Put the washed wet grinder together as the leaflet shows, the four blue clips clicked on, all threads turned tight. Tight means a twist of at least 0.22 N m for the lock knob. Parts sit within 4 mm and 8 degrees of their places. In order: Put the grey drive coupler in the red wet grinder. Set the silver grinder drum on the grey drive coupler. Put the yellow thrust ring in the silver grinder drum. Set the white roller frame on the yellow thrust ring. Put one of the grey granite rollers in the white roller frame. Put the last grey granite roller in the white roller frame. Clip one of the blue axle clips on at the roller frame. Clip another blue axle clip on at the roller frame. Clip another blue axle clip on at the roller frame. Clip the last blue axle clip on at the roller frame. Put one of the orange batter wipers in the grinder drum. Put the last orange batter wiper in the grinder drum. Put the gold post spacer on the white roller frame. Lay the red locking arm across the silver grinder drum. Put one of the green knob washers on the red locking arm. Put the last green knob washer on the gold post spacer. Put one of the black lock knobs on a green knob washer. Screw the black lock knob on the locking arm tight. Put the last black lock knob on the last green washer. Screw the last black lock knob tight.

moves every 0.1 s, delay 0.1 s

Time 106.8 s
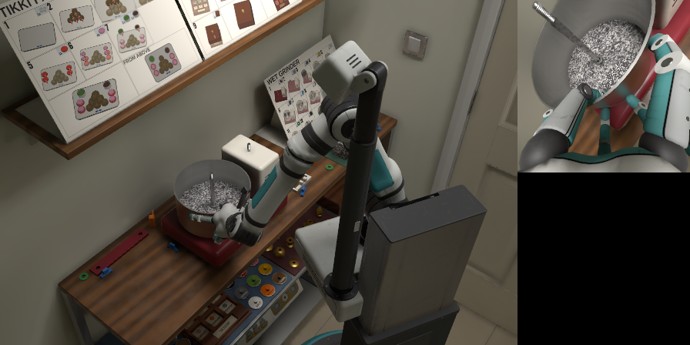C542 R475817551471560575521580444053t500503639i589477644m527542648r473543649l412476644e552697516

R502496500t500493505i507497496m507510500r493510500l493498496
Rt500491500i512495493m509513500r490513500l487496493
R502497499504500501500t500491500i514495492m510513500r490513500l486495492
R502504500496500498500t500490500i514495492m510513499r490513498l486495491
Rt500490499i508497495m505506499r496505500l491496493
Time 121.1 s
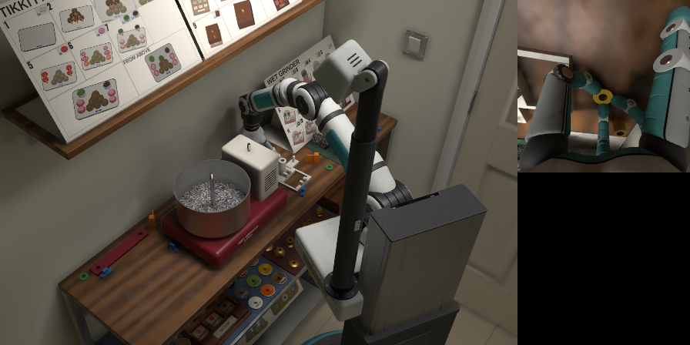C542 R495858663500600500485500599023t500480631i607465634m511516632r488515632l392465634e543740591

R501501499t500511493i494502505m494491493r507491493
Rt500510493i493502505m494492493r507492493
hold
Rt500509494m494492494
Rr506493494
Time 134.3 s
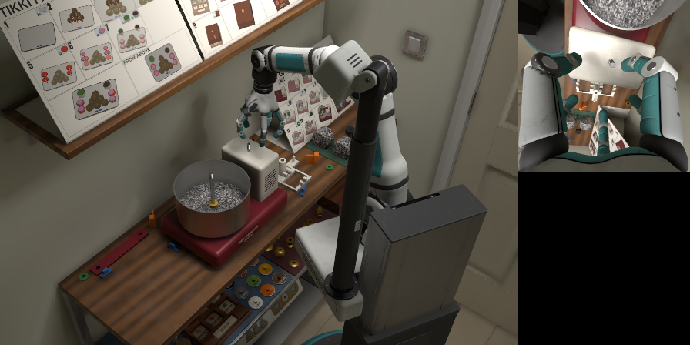C542 R502787615492599491484508598098t500438647i551483647m532544647r467545647l448483647e569694546

R535514536499498501500t500509500i489504500m493490500r507491500l511504500
R533519535499499501500t500509500i493502500m494491500r507490500l511504500
R529526532499500501500t500510500i495502500m497496500r504495500l505502500
R523535526499500501500t500511500i496501500m498496500r503495500l505501500
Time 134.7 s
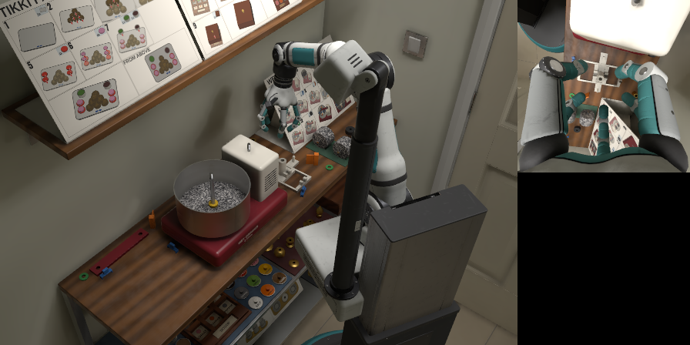C542 R517794631490599487481511598072t500449647i539488647m524533647r476534647l461488647e569697556

R517542519t500511500
R509546511500499500500t500506500
R503547504500499501500t500503499i497501499m498498499r502498499l503501499
R500543500t500502500i499500500m499500500r500500499l500500499
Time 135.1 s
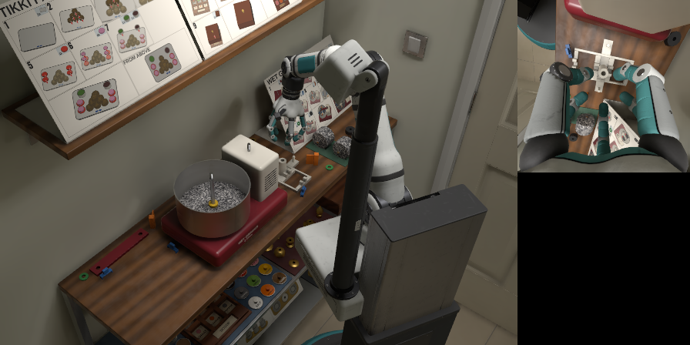C542 R524812640489598485481513597058t500462647i535489647m522529647r478529647l466489647e567703567

R499536498t500502500
R499527498l499500500
R500520499500500500500
R500514499
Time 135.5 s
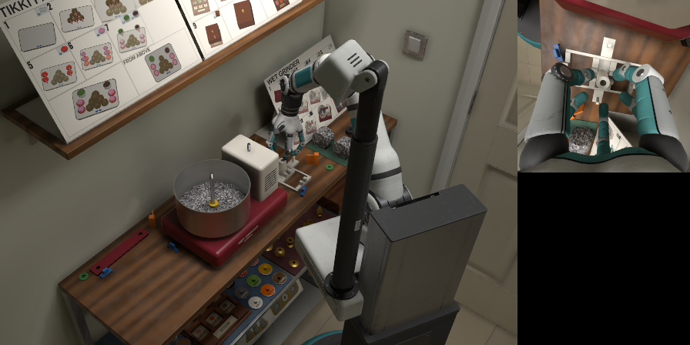C542 R523830640489598485480513597056t500464647i534489647m521529647r479529646l466489646e564708574

R500509499
R501504498
hold
hold
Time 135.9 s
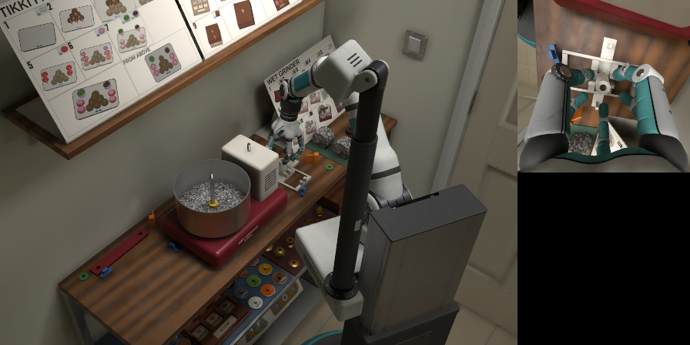C542 R523834640489598485480513597056t500464647i534489647m521529647r479529646l466489646e563710576

hold
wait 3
R502508500
R502517499
R502520499
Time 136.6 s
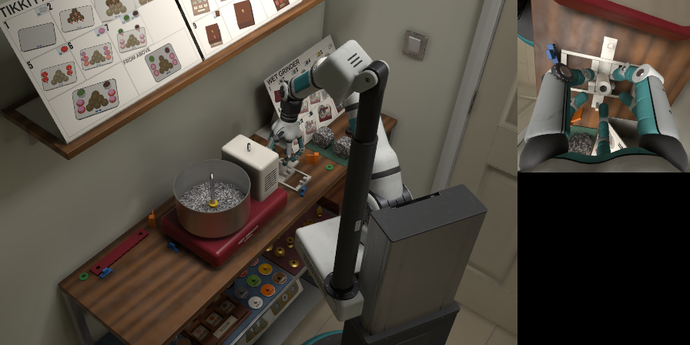C542 R523836640489598485480513597056t500464647i534489647m521529647r479529646l466489646e563710576

R502518499500500501500
R501514499
R501510499
R501505500
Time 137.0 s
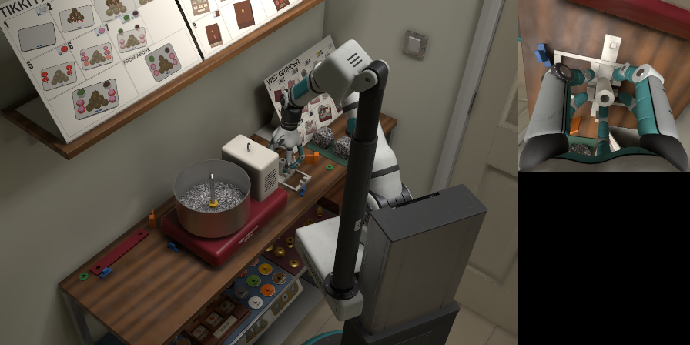C542 R523844640488598484480513597056t500464647i534489647m521529647r479529646l466489646e562714580

hold
hold
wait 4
Rt500505500i496501500m498497500r502498501l503501501
Rt500508500i493502500m496494500r504495501l506502501
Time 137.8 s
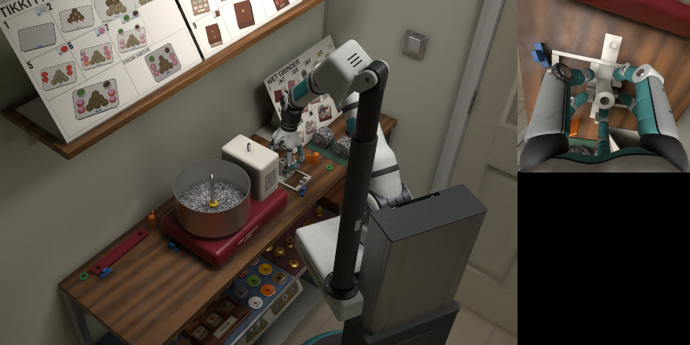C542 R523845640488598485480513597056t500464647i534489647m521529647r479529646l466489646e561714581

Rt500510500i490503500m494491500r505493500l509503500
Rt500511500i489504500m493490500r506491500l510503500
Rt500511500i489504500m493490500r507491500l511504500
Rt500506499i494502499m496495499r507491499l506502499
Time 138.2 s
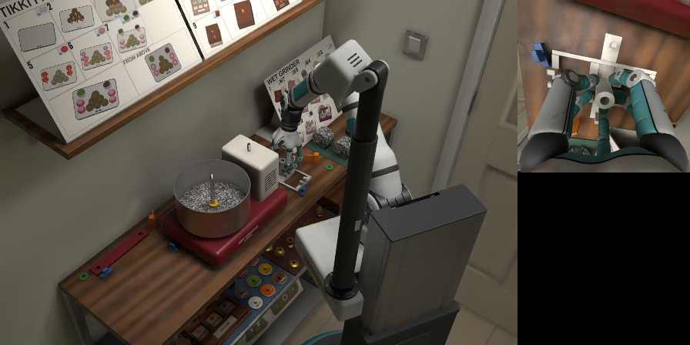C542 R523845640488598485480513597033t500477647i523492647m514520647r484521647l475492647e561714581

Rt500504499i494502499m497496499r504495499l506502499
Rt500504498i496501498m497496498r502497498l504501498
Rt500509496i490503495m493490494r506492495l511503495
Rt500513494i486505492m490486491r509487492l515505492
Rt500512494
Rl513504493
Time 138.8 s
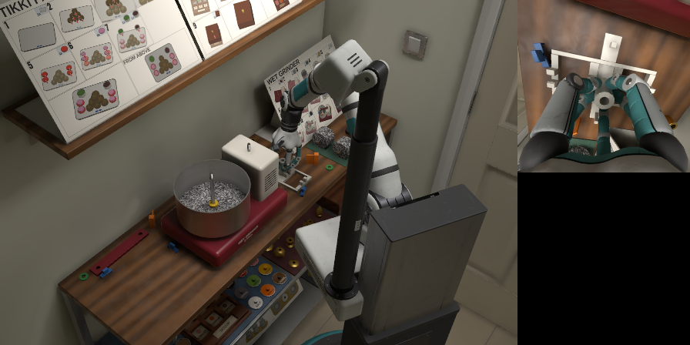C542 R523845640488598485480513597023t500482647i517495646m512516647r488517647l482494646e561714581

Ri488503493m491487492l512504493
Rt500510495i488503494r508489493
hold
R501493499
R501483499
R502472499500501500500
R503462500500503500500
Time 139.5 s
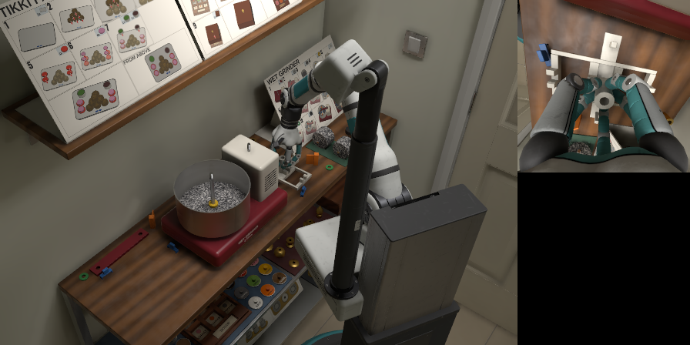C542 R523840640488598485480513597023t500482647i517495646m512516647r488517647l482494646e562713579

R504454500500505500500t500511494i487504493m490487492r508487492l513504493
R506449500500507500500t500513493i485505492m489485490r509486491l515505492
R508447499500508500500t500514492i484505490m488484488r511484489l517505490
R509446497500508500500m488484489
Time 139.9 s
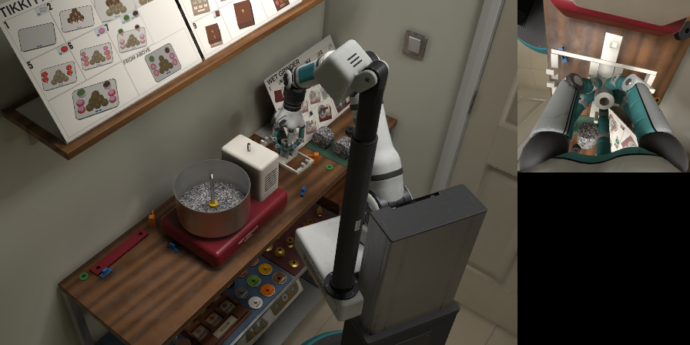C542 R524823640487598486487512598023t500482647i516495646m511516647r488517647l482494646e566705571

R508446495500509500500
R506446493500510500500t500514492i484505490m488483488l518506489
R502448488499510500500t500515492i483505490r512483488
R496451480499510500500m488482488l519506489
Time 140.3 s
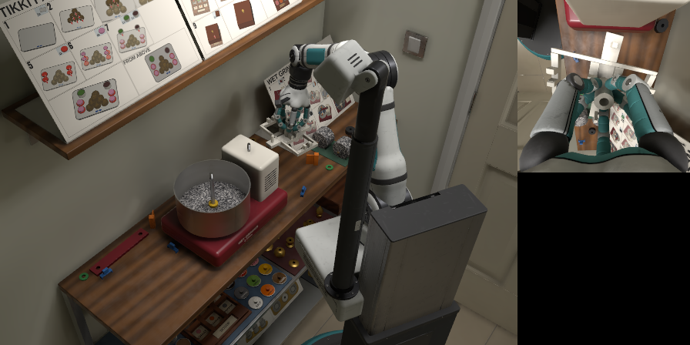C542 R527797637485598489503512599022t500482646i516495645m511516646r488516646l482494646e572697559

R489458472500512500500
R481466465500514500500
R475475460500516500500i483504490
R472483459500519501500
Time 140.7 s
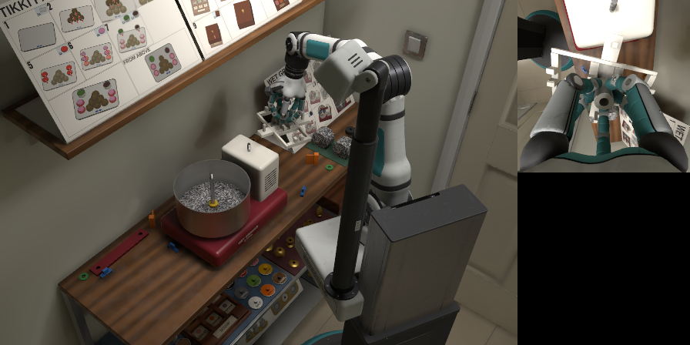C542 R520780624483598492523512597022t500482646i516495645m511516646r488516646l482494646e576692544

R469489459500522501500
R467493459499524500500
R464496460499526501500
R463499461500528501500
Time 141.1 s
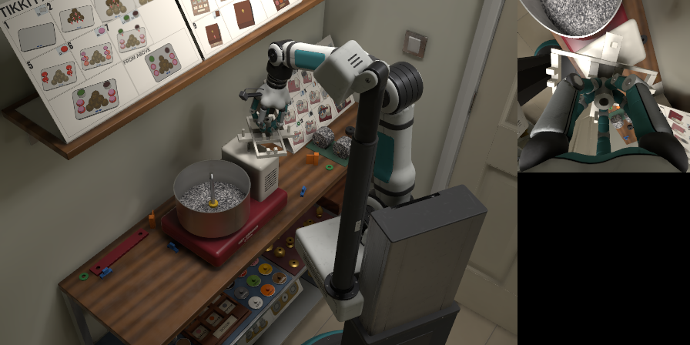C542 R508776609482598498550511586022t500482646i516495645m511516646r488516646l482494646e580690533

R463500462500529500500
R462501464500529500500
R460502466500528501500
R460504466500526501500
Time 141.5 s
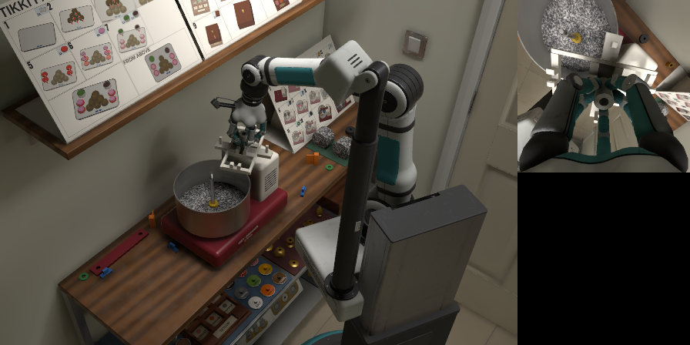C542 R488777590483598507584510553022t500482646i516495645m511516646r488516646l482494646e580689529

R464504470500522501500t500514492i484504491m488483489l518507489
R469503475500518501500
R476502480499513501500
R482501485499509501500
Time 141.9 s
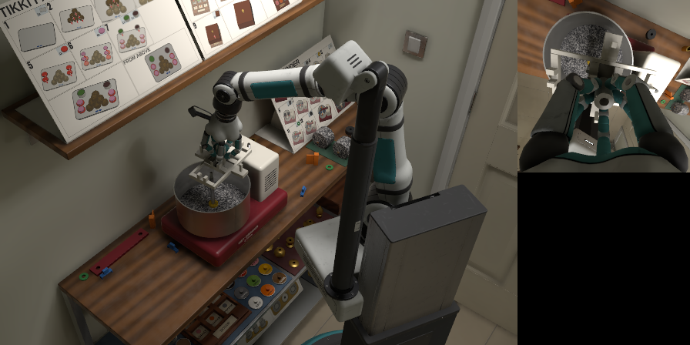C542 R474779579486598512596510527022t500482646i516495646m511516647r488516646l482494646e572690531

R487500490500506501500
R492500494500503500500
R496499496500501500500
hold
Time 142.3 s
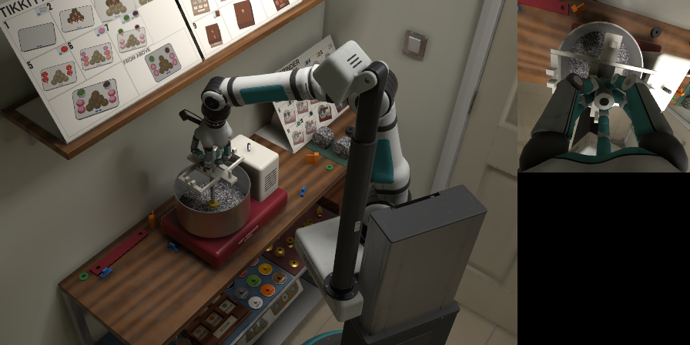C542 R467780574487598513598510517022t500482646i516495646m511516647r488517646l482494646e568691531

hold
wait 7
R502499500
hold
hold
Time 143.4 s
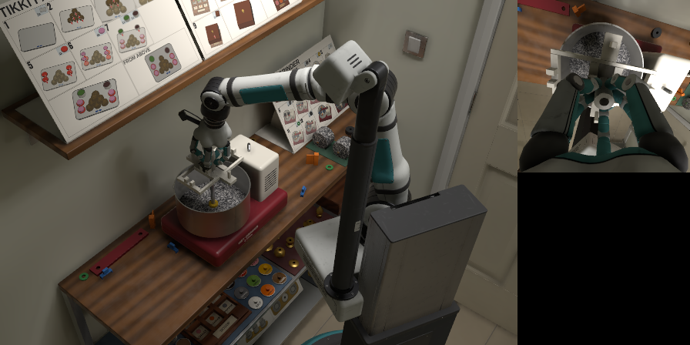C542 R467779574487598513598511517022t500482646i516495646m511516647r488517646l482494646e567691531

hold
R501499500
R500500500500500499500
R500501500
R501503500
R502504500
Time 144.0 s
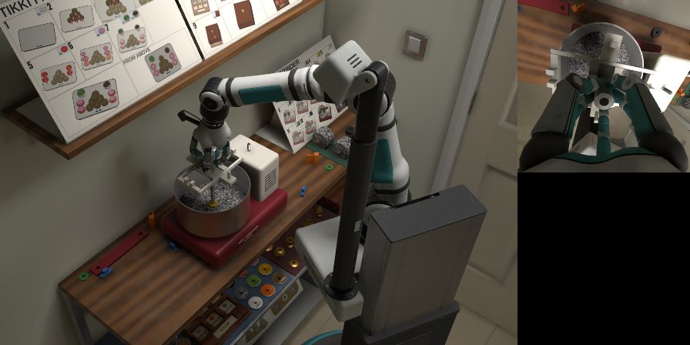C542 R466780574488598513598510517022t500482646i516495646m511516647r488517646l482494646e566692532

R502504500
R502504499i485504491m487484488r511483488
R502504499
R501504500
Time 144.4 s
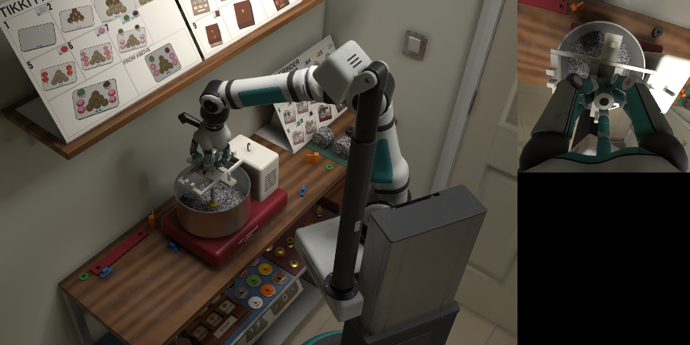C542 R466782575488598513598510517022t500482646i516495646m511516647r488517646l482494646e566692532

R501504500
R501504500
R501504499500500500500
R502504499
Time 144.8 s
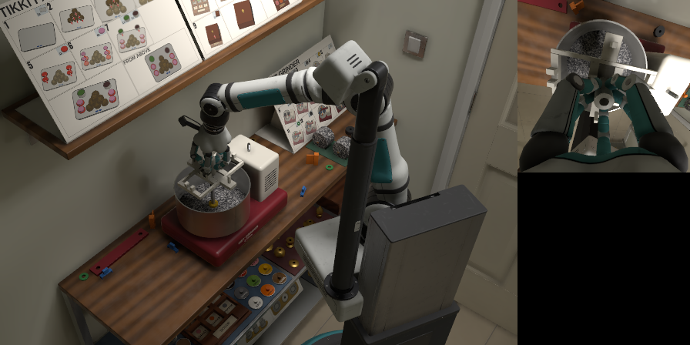C542 R466784574488598513598510517022t500482646i516495646m511516647r488516646l482494646e565692532

R502504500
R502504500m487483488l519507488
R501504500
R501504499
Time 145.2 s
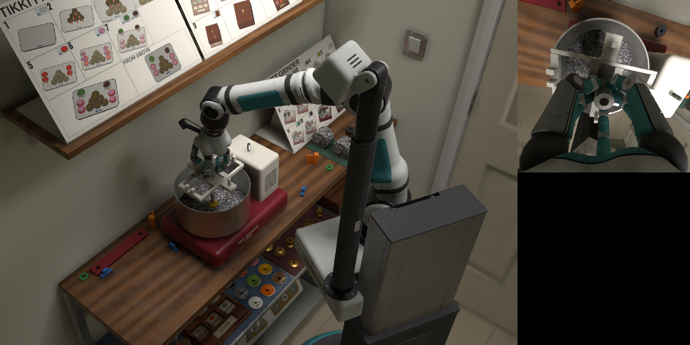C542 R466787575488598513598510517022t500482646i516495646m511516647r488516646l482494646e564692532

R502505499
R501499500t500515491i483505490r511482488
hold
R501499500
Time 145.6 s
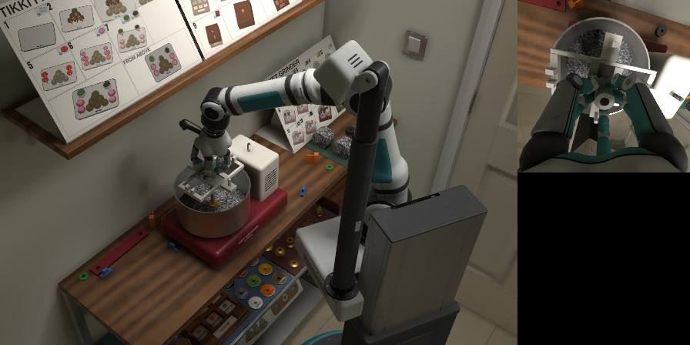C542 R467788574488598513598510517022t500482646i516495646m511516647r488516646l482494645e564692532

hold
hold
hold
R501499500
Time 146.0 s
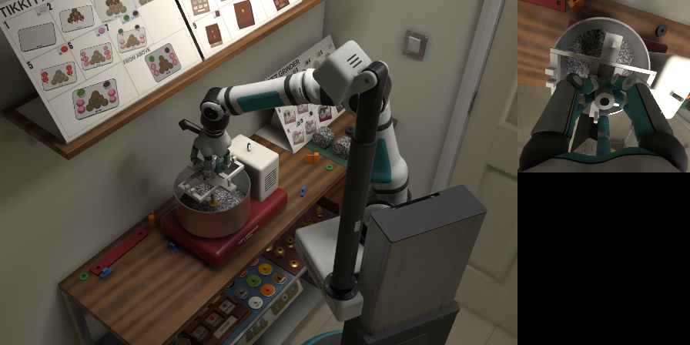C542 R466788575488598513598510517022t500482646i516495646m511516647r488516646l482494646e564692532

Rt500515492i483504490m487482487
R501499500
R501499499
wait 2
R502499499
hold
